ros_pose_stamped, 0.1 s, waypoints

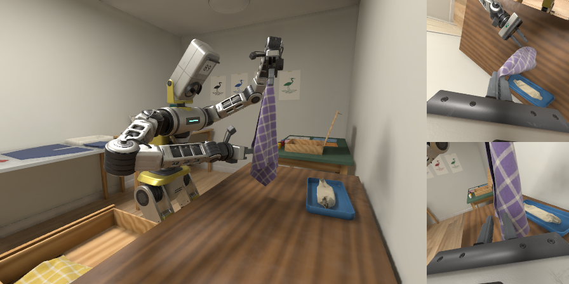R 393 -27 1019, 33 94 -12, 94 -33 0, 21. L 462 32 1290, 10 -52 -85, -18 83 -53, 2. Base. Camera 666 -860 1203, -46 87 -17, 89 46 0
right_pose: {position: {x: 0.3928, y: -0.0269, z: 1.0193}, orientation: {x: -0.610, y: -0.433, z: -0.543, w: 0.382}}
right_gripper: {position: 0.0206}
left_pose: {position: {x: 0.4618, y: 0.0322, z: 1.2902}, orientation: {x: -0.101, y: 0.956, z: -0.275, w: 0.026}}
left_gripper: {position: 0.0020}
base: {forward: 0.0000, left: 0.0000, turn_left: 0.000}

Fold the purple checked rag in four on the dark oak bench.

right_pose: {position: {x: 0.3955, y: -0.0181, z: 1.0183}, orientation: {x: -0.609, y: -0.434, z: -0.542, w: 0.383}}
right_gripper: {position: 0.0212}
left_pose: {position: {x: 0.4607, y: 0.0317, z: 1.2908}, orientation: {x: -0.104, y: 0.955, z: -0.275, w: 0.027}}
left_gripper: {position: 0.0000}
base: {forward: -0.0005, left: 0.0001, turn_left: 0.000}
